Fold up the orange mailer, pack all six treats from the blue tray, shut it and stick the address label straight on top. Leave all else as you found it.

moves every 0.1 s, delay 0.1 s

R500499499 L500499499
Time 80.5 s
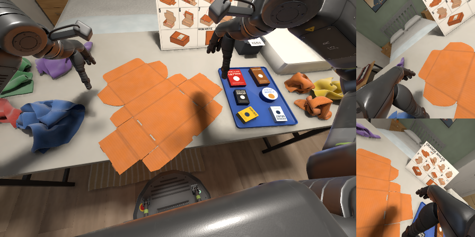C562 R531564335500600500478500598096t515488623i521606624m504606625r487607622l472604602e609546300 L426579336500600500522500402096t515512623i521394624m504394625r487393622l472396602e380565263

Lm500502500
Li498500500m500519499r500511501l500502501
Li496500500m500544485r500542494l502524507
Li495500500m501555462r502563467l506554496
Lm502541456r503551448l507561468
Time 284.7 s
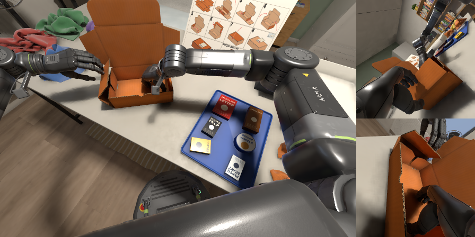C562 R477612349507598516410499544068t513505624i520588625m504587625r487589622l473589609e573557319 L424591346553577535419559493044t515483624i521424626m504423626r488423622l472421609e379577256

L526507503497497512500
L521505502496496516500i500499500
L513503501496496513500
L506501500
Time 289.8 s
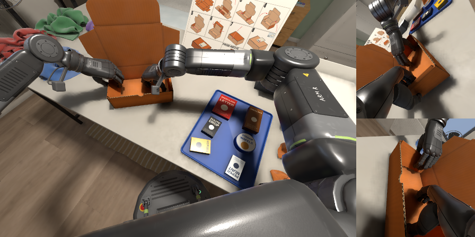C562 R477611349507598516410499544068t513505624i520589625m504587625r487589622l473589609e573557319 L434605346497597524402501481018t515467623i521434625m504434625r488436622l472436609e380566263

Lt503477491i499515496m501510496
Lt503477491i500515496m501511496r500504499l501501500
Li500515495l501502500
Lm500511496l500503500
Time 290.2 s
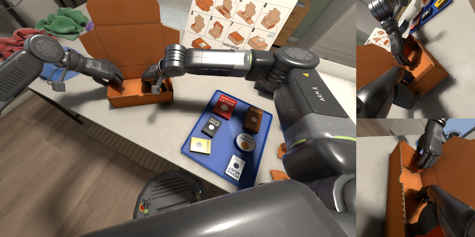C562 R477611349507598516410499544068t513505624i520588625m504587625r487589622l473589609e573557319 L433606346497597524402501481013t515464622i521436625m504436624r487437621l472436609e380566263

Lt503478491i499515495r500504499
Lm500511496
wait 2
Lt502483494i500511497m500509496l500501500
Lt501488496i500508498m500507497r501502499
Lt501491497i500507498
Lt501493498i500506498m501506497
Lt501495499i500505499r500501500
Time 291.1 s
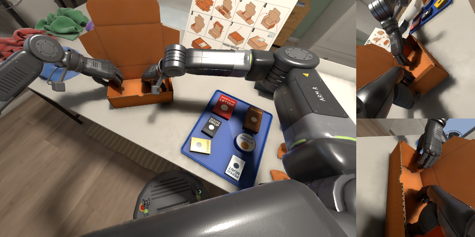C562 R477611349507598516410499544068t513505624i520589625m504587625r487589622l473589609e573557319 L433605346497597524402501481013t515465623i521436625m504437625r488437621l472440609e380566263

L499499500t500496499
Lt500496499i499504499m500506498r499500500
Lt500496499m500505498r500501500
Lt500497499
Lt501489497i500508498m500507498
Lt502479492i500513496m500510496r500503499
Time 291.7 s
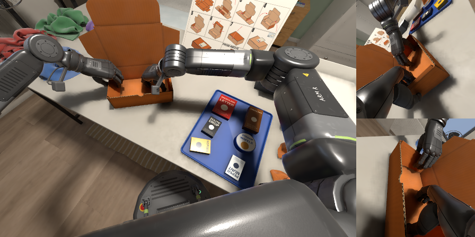C562 R477611349507598516410499544068t513505624i520589625m504587625r487589622l473589609e573557319 L433605346497597524402501481015t515466623i521436625m504437625r487437622l472440609e380566264

Lt503475490i500515495m500511496r500504499
Lt503475490i499515495m501512495
Li499515494r501504499l500501500
hold
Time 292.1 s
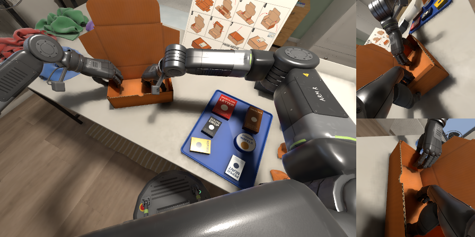C562 R477611349507598516410499544068t513505624i520589625m504587625r487589622l473589609e573557319 L433606346497597524402501481011t515463623i521437625m504438625r487438622l472440609e380566263

Lm500512495
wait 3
Lt501483494i499511497m500509496
Lt501487496i500508498m500508497r500503499
Lt500491497i500506498m500507497r500502499
Lt500493498i500505498
Lt500494498
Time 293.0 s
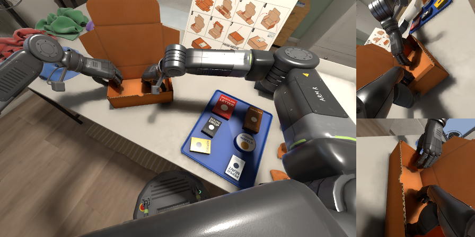C562 R477611349507598516410499544068t513505624i520589625m504587625r487589622l473589609e573557319 L433605346497597524402501481011t515464624i521437625m504438625r488438622l472440609e380566264

L500499500t500495499i500504499m501506497r500501500
Lt500496498
Lt500496499m500505498
Li499503499m500505498
Lt501488496i499507498m500507497r500502499
Lt502478492i499512496m501510496r500503499
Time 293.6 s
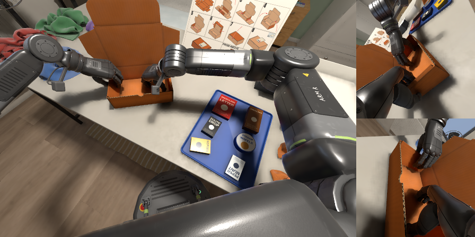C562 R477611349507598516410499544068t513505624i520589625m504587625r487589622l473589609e573557319 L433605346497597524402501481013t515466624i521437625m504438625r488438622l472440609e380566264

Lt503474489i499515495m501511495r500504499
Lm500512495
Ll501503499
Li500514495r500504499
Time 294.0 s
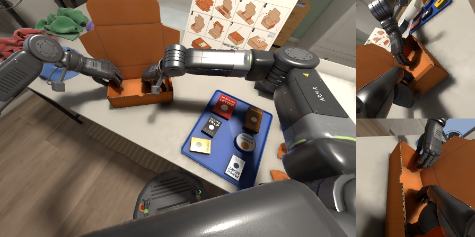C562 R477611349507598516410499544068t513505624i520588625m504587625r487589622l473589609e573557319 L433606346496597524402501481009t515463623i520439625m504439625r487439622l472440609e380566263

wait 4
Li499513495r501504498l500501500
hold
L500497500
hold
hold
Lt501482493i499509497m501509495r500502499
Lt501487495i500507498m501508496
Lt500490497i500505499r500501500l500501500
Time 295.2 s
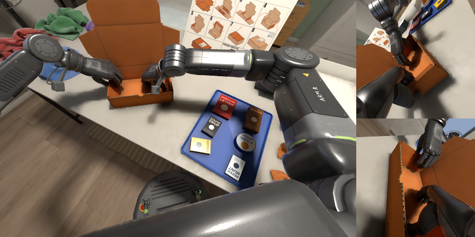C562 R477611349507598516410499544068t513505624i520589625m504587625r487589622l473589609e573557319 L433605346496597524402501481009t514463623i521439625m504439625r488439621l472441609e380566263

Lt500493498i500504499m501507497
Lt500494498m500506497
Lt500494499i500503499
Lt500495499m500505498
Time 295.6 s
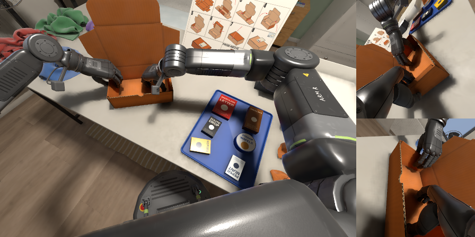C562 R477611349507598516410499544068t513505624i520589625m504587625r487589622l473589609e573557319 L433605346497597524402501481011t515464624i521438625m504439625r488439622l472441609e380566263

Li500502499l499500500
hold
Lt500488495i499506498m500507497
Lt502478491i499511497m500509496r500503499l500501500
Lt502474488i499514495m500511495r500504499l501501500
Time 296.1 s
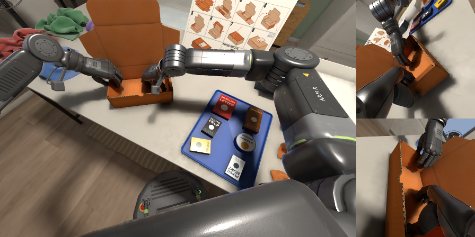C562 R477611349507598516410499544068t513505624i520589625m504587625r487589622l473589609e573557319 L433605346497597524402501481011t515465624i521438625m504439625r488439622l471441610e380566263

Lt502474489m501511495l501502499
Lm501511495l501503499
L501498500r501504499
hold
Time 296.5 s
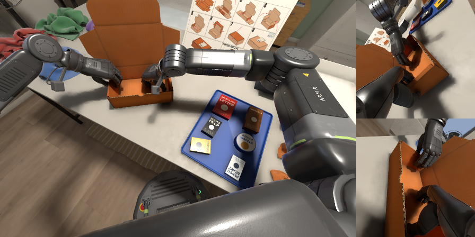C562 R477611349507598516410499544068t513505624i520588625m504587625r487589622l473589609e573557319 L433605346497597524402501481007t515462623i521440625m504440625r487440622l472441609e380566263

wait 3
R504498499t502500501i501501501m500502500r500501500l500503499 L501499500t501481492i500509497m500509496
R504483499t502493501i501504502m500509501r500508501l500507497 Lt500486495i500506499m500508497r500503499
R502465500t501485500i501510501m500516501r500512500l500509496e502480501 Lt500489496i500504499m500507497r500502499l501502500
R501453499t500485498i500512499m500516499r500515500l499512494e499473502 L500500498t499492497i500504499m501506497l500501500
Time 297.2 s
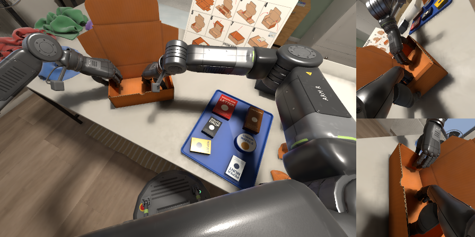C562 R478607348507599515410500544077t515501625i521592626m504593626r487594622l473592608e574556318 L433605346497597524402501481008t515463623i521440625m504440625r488441622l472443609e380566263

R500448496500501500500t500490498m500510499e499472501 Lt499493498i500503499
R498451492498502500500i500507498e495475501 L501502498t499496499i500502499m500504498r499500500l500499500
R490464477495507500500i500504499l499506497e488479502 Lt499497499i500501499m500503499r500499500l501500500
R484480461492512500500 L501502499
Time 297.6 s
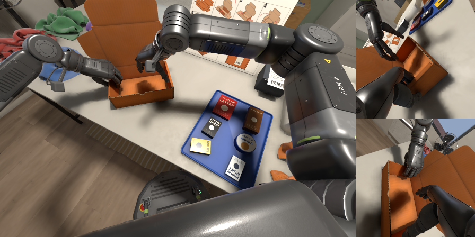C562 R477588346508599514411500546096t515488623i521605624m504606625r487606622l473600605e574545319 L433606346497597524402501480009t515464624i521439625m504441625r487441621l472443609e380566263

R480488451490515499500 Lr501500500
R479489452490516500500 Lt500495499
R477490453491516500500 Lt500494499
R474493457492516500500e461489502
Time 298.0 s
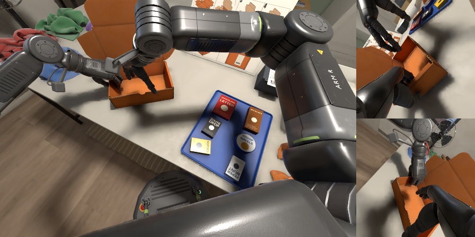C562 R469583327509600499423508564096t515488623i521606624m504606625r487606622l472604602e564540321 L433606346497597524402501480010t514465624i521439625m504440625r488441621l473443609e380566263

R464500468494515500500e449491499 Lr499500500
R454506482498515500500e443496496 Lt500495498
R448509487499516500500e436498491
R451509489500515500500
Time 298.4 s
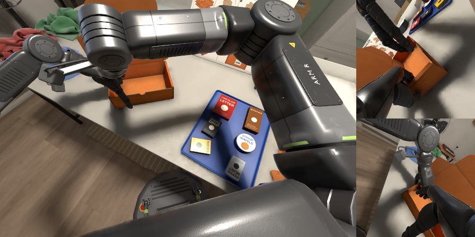C562 R452584315508599491439512578096t515488623i521606624m504606625r487606622l472604602e544536320 L433606346497597524402501480010t514465624i521439625m504440625r487441621l473443609e380566263

R469505493501510501500
R489501497
R501499500
hold
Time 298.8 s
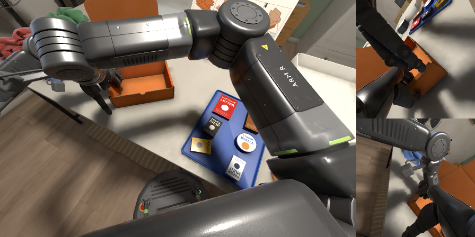C562 R442585313507599490449512585096t515488623i521606624m504606625r487606622l472604602e529536317 L433605346497597524402502480010t514464624i521439625m504441625r487440621l473443609e381566263

hold
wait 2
R502499499 L501501499
hold
hold
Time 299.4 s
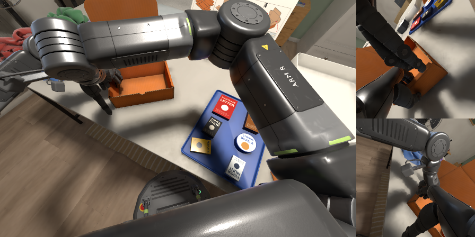C562 R442585313506599490449512585096t515488623i521606624m504606625r487606622l472604602e529536317 L433605346497597524402502480010t514465624i521439625m504441625r487440621l473443609e380566263

hold
R505506501500496500500 Lt501488496i499505499m500504498r500501500
R508513502500493500500 Lt502478491i499510497m500507497r501503499
R507515502 Lt503473488i499513496m500509496
R503510500500498500500 Lr501503499
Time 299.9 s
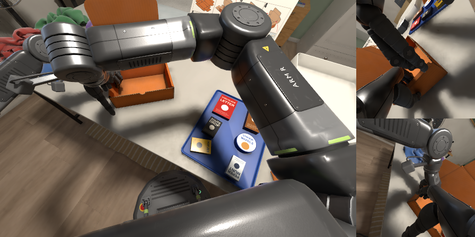C562 R443587313507599490446512583096t515488623i521606624m504606625r487606622l472604602e531538318 L433606346497597524402502480008t514464623i521440625m504441624r487441621l473443609e381566263

R501505499 L501499499r500503499l500501500
Lt503477490
Lm501509496
hold
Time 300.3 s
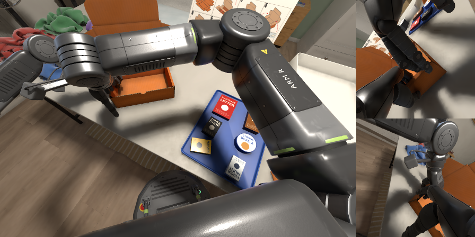C562 R443591313507599491443512581096t515488623i521606624m504607625r487606622l472604602e532540318 L433606346497597524402501481004t514461623i521441625m504442624r488442621l472443609e380566263

hold
R502503499m500499500
R502506500
R503508500 L502500499
R503509500
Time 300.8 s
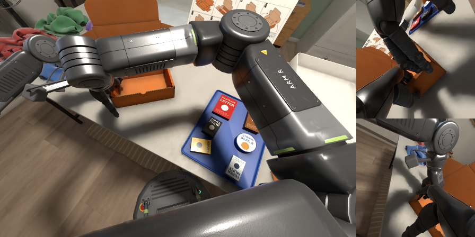C562 R443592314506599491443511581096t515487623i521606624m505607624r487606622l472604602e532540318 L433606346497597524402501481004t514461623i521441625m504442624r488442621l472443609e380566263

R503507499m499499501 L501501500
hold
Rm499499502
hold
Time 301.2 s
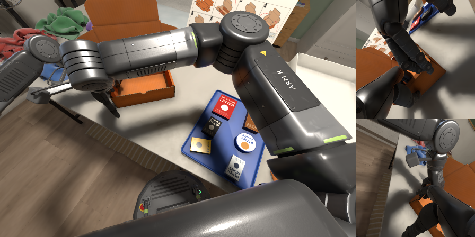C562 R443593314506600493443509581096t515487623i521606624m505607624r487606622l472604602e532541319 L433606346497597524402501481004t514461623i521441625m504442624r488442621l472443609e380566263

Rm499498502
hold
Rm498498502
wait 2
Rm498498502 Lt501489496i500506498m500504498r500501500
Lt500501500i500501500m500501500r500501500
Rm499498502 Li500499500m500499500r500499500l500499500
Lt500501500i500498500m500498500r500498500l500498500
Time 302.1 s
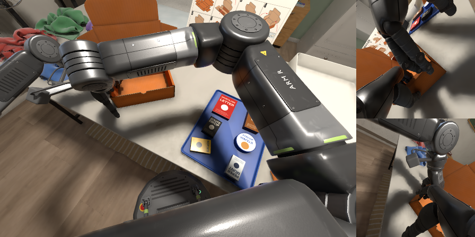C562 R443592314505600493442508581096t515488623i521606624m504607625r487606622l472604602e532541319 L433606347497597524402502481007t514463623i521440625m504441624r487442621l473443609e380566263

Lt500501500i500498500m500498500r500497500l500497500
R503507500 Lt500501500i500498500m500497500r500497500l500496500
Lt500508500i500494500m500493500r500493500l500493500
Lt501510501i500493500m500492501r500493500l500493500
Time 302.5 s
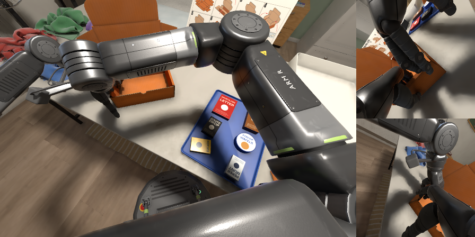C562 R443592314505600493442508581096t515488623i521606624m504606625r487606622l472604602e532541319 L433606346497597524402501481012t514465623i521437625m504438624r487439621l473439609e380566263

Lt501508501i500493500l500492500
Rm498499502 Lm500498501
Lm500501500
hold
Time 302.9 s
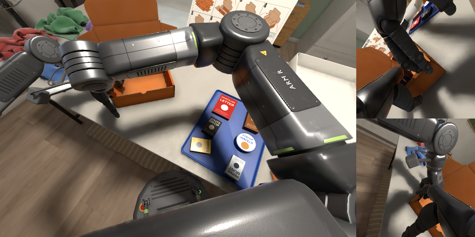C562 R443592314505600494442508581096t515488623i521606624m504606626r487606622l472604602e532541319 L433606346497597524402501480029t515474624i521428625m504430626r487432621l473431609e380566263

Li500502500
Rm498499501 Li500503500
Li500503500
Li500503500m501502499
hold
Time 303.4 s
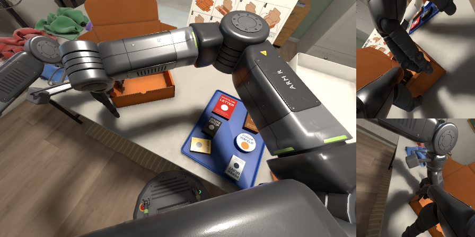C562 R443592314505600494442508581096t515488623i521606624m504606626r487606622l472604602e532541319 L433606346497597524402501480028t515474624i521430626m504431625r487432621l473430609e380566263

Rm498499501
Li500503499m500501500
R503505500t500503501i500493501m499497500r500498500l500498501
R503496500t500508501i500491501m500492500r500492500l500494503
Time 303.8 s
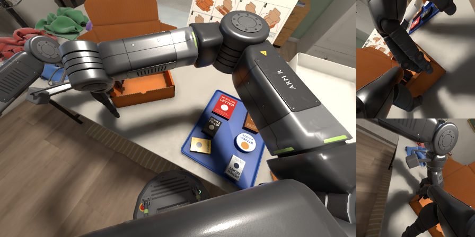C562 R443592314505600494442508581096t515488623i521605624m504606625r487606622l472604602e532541319 L433606346497597524402501480027t515474624i521431625m505432625r487432621l473430609e380566263

R506485501t500510501i500492501m500490500r500491500l500493504 Lm499500500
R520476504497498499500t500508502i500495501m500495501
R536474507499494499500t500518502i500489501m500494500e537487506
R547477510499491500500t501526501i499486501m500492500e549489506
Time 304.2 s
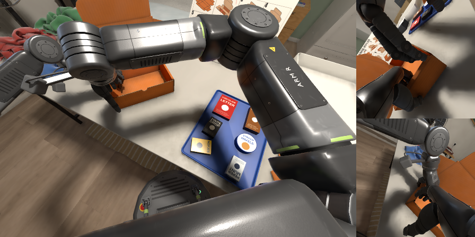C562 R449586315507599491441512580084t515498625i521595626m504599626r487597622l472597606e535539319 L433606346497597524402501480028t515475624i521432625m504433625r487432621l473430609e381566262

R550479513500490500500t501524500i499488501 Lt500496499i500501500r500504500l500504500
R548483522502493502500t500488498i500508499m500501500 Lt500492499i500503500m501502500
R545487530504495504500t499478499i501513499 Lt500488497i500505499m501503499
R543490535505497505500 Lt500490498
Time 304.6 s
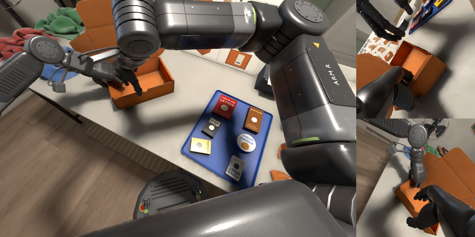C562 R467579322506600494432509573064t515512626i521589627m504593626r487597622l472597606e557536321 L433606346497597524402501480025t515472624i521432625m504433625r487436621l473434609e380566263

R540491534506498505500t500492499 Lt500495499m500502500r500502500l500502500
R526494521504499504500 Lt500500501i500502500m500500501
R511497508 Lt500502501l500502500
R501499500 Lr500502500l500502500
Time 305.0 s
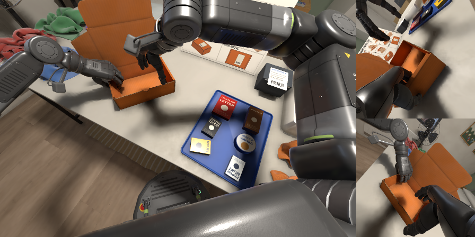C562 R480576334500600500430500571083t515498625i521596626m504596626r487597622l472597606e576539318 L433606346497597524402501480020t515469624i521434625m504435625r487438621l473436609e380566262

Lm500501500
Lr500502500l500502500
hold
R501500501500499500500t500501500i500499500m500498500r500498500l501499501 Lt500499500
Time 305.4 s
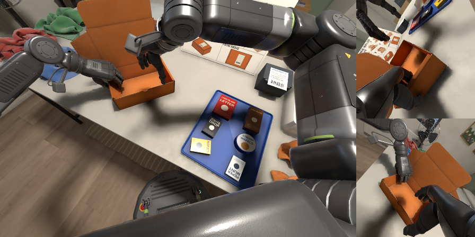C562 R480576334500600500430500571083t515498625i521596626m504596626r487597622l472597606e576539318 L433606346497597524402501480021t515471624i521433625m504436625r487440621l473438609e380566262

R499505508502493499500t500503500i500496500m500495500r500496500l501497501e500501500 Lt500499500i500501500
R497511517504486498500l500496502
R496513522505483497500t500503500i500497500m500495500r500496500l500496501 Lt500499500
R496514523505482498500t500503500i500497500r500496500
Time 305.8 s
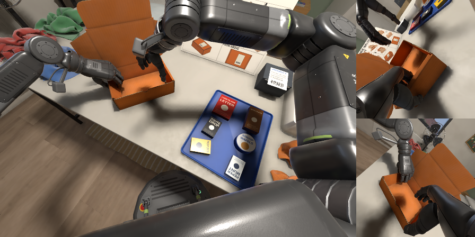C562 R479579339502600504421499561076t515501625i521592626m504591626r487593622l473592608e577540318 L433606346497597524402501480022t515471625i521433626m504436625r487440621l473438609e380566262

R496513522505482498500i500497500r500496500
R496513522505483498500t500503500i500497500 Lt499499500
R496513522505483498500t500500499i500501500
R497515521505483498500t500506500i500498500m500498500
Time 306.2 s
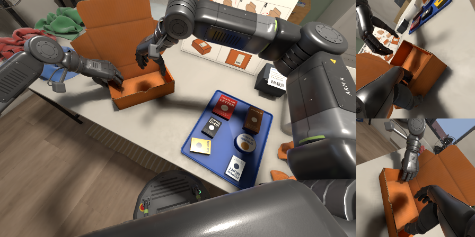C562 R477585348504599511408499540070t515504625i521589626m505589626r487589622l473590608e575544318 L433606346497597524402501480022t515472625i521433626m504436625r487440621l473438609e380566262

R498519518504485498500t500500499i500499500m499499500
R498526513503489498500t500506500i500498500m500498500
R499535507502494499500t500499500m500501500l500498501e496517500
R500542502e499519499
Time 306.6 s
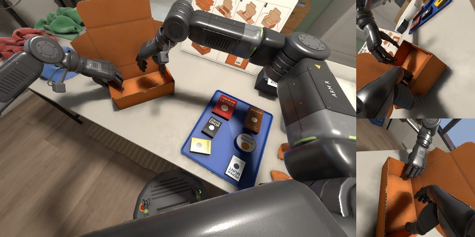C562 R476594356504599516402500522065t515508624i521588626m504587626r487589622l473590608e572550319 L433606346497597524402501480022t515472625i521433626m504436625r487440621l473438609e380566262

R501538499e500518499
R501532498l500501500e500517499
R501525499e499514498
R501522499l500502500e499512498
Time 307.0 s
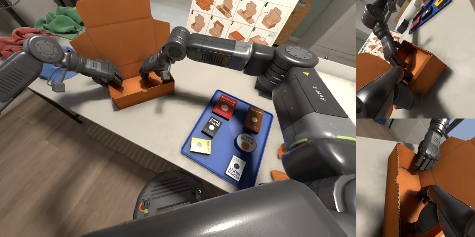C562 R476608356504599517402500521067t515506624i521588626m504588626r487589622l473589609e572556319 L433606346497597524402501480022t515472625i521433626m504436625r487440621l473438609e380566262

R500513499
Ri500503500
Lt501499499
hold
